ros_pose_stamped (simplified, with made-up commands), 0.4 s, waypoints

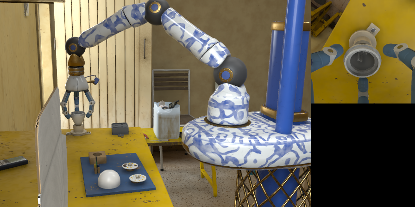R 550 -274 84, 0 0 -100, 1 100 0, 67, tips 0 -42 147, 36 21 147, -36 21 147. Base. Camera 640 1083 433, -28 -93 -23, -96 28 1
pose: {position: {x: 0.5495, y: -0.2740, z: 0.0841}, orientation: {x: -0.003, y: -1.000, z: 0.001, w: 0.001}}
gripper: {position: 0.0670}
thumb: {thumb_x: 0.0000, thumb_y: -0.0417, thumb_z: 0.1466}
index: {index_x: 0.0360, index_y: 0.0211, index_z: 0.1470}
middle: {middle_x: -0.0355, middle_y: 0.0207, middle_z: 0.1468}
base: {forward: 0.0000, left: 0.0000, turn_left: 0.000}

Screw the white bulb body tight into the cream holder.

pose: {position: {x: 0.5494, y: -0.2742, z: 0.0834}, orientation: {x: 0.146, y: -0.989, z: 0.001, w: 0.001}}
gripper: {position: 0.0671}
thumb: {thumb_x: 0.0000, thumb_y: -0.0425, thumb_z: 0.1467}
index: {index_x: 0.0359, index_y: 0.0211, index_z: 0.1470}
middle: {middle_x: -0.0357, middle_y: 0.0208, middle_z: 0.1468}
